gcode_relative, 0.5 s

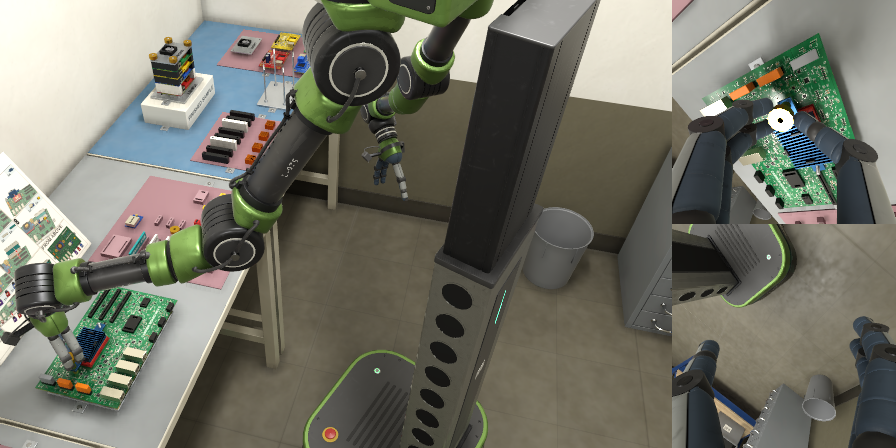R 293 -378 800, -26 18 -95, 83 -46 -31, 126, tips 0 -75 146, 12 74 147, -12 74 147. L 484 587 940, -17 4 -98, 96 -21 -18, 18, tips 0 18 145, 12 -19 147, -12 -16 147. Base. Camera -332 883 2000, 39 -60 -70, -83 -56 2

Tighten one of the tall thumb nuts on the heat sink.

T2 G91 G1 X-3.0 Y-2.8 Z-0.4 A0.0 B-0.1 C-59.7 S0.0
T2 M100 (thumb) 0.0 -21.7 -11.5
T2 M100 (index) 0.0 17.6 -8.1
T2 M100 (middle) 0.0 16.4 -7.8
